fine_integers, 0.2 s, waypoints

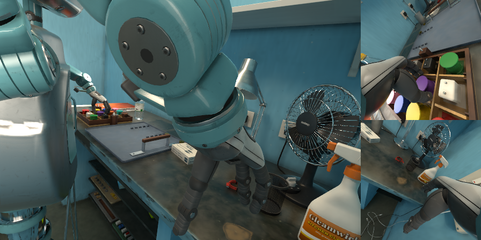R 302 -500 206, 0 0 -100, 100 0 0, 96, tips 15 -12 123, 21 106 124, 4 106 125. L 304 589 54, 5 0 -100, -86 51 -4, 54, tips 15 -13 124, 21 -82 125, 4 -81 125. Base. Camera 134 -640 376, 51 82 -25, 86 -50 13
30197,-50030,20581,-22206,-22219,3,9600,1505,-1194,12310,2121,10563,12425,405,10616,12530,30353,58928,5358,-15366,26927,-351,5400,1498,-1280,12415,2112,-8209,12546,431,-8150,12548,0,0,0

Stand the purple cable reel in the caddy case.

30197,-50030,20583,-22207,-22219,4,9600,1501,-1189,12311,2123,10560,12426,403,10614,12531,30374,58891,5747,-15370,26926,-351,5436,1511,-1206,12421,2079,-8160,12555,438,-8167,12549,-8,15,3
